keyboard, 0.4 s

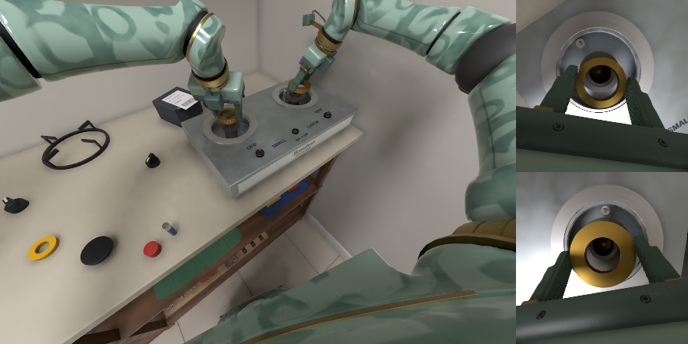R 140 280 581, -33 91 25, 62 1 79, 75. L -84 280 414, 5 92 39, 99 0 -14, 57. Base. Camera 407, 0 80 60, 100 0 0

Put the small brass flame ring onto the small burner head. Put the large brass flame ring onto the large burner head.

R> a7 f14 w6 x13 L> f13 w10 x13
